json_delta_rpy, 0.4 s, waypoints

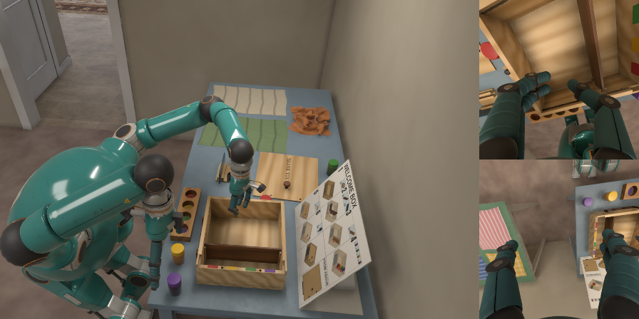R 407 -336 387, 0 0 -100, 0 100 0, 126, tips 0 -75 146, 12 74 147, -12 74 147. L 524 39 169, 1 2 -100, -31 -95 -2, 25, tips 0 22 145, 12 -21 146, -12 -21 146. Base. Camera 617 -838 1090, -9 77 -63, 99 14 4

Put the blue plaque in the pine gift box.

{"right": {"position": {"x": -0.1, "y": -0.1, "z": 0.0}}, "left": {"position": {"x": -38.8, "y": 118.8, "z": 4.5}, "rotation": {"roll": -0.4, "pitch": 0.4, "yaw": -28.5}, "thumb": {"thumb_x": 0.0, "thumb_y": 0.2, "thumb_z": -0.5}, "index": {"index_x": 0.0, "index_y": 0.5, "index_z": -0.1}, "middle": {"middle_x": 0.0, "middle_y": -0.1, "middle_z": -0.1}}, "base": {"forward": -0.1, "left": 0.1, "turn_left": 0.0}}
